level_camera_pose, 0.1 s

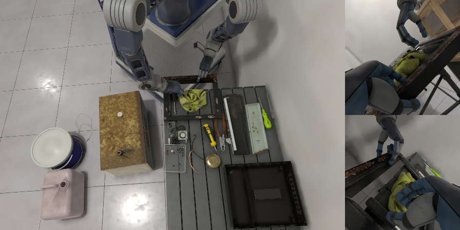R -41 958 540, 5 99 11, 100 -6 6, 23, tips 12 21 105, 18 57 105, 3 57 105, -10 58 102. L 85 1001 642, -30 85 -43, 16 49 86, 21, tips 13 -16 105, 13 -63 105, 5 -37 63, -9 -34 56. Camera 1507, -5 92 39, 100 5 0
R490739385505599511600494506023t500500500i500500500m500500500r500500500 L521750410470585457516549586021t500500500i500500500m500500500r500500500

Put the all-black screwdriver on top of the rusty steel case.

R490744384505599511600494506023i500501500r500501500 L521750411470585457516549586016t500496500i500505500
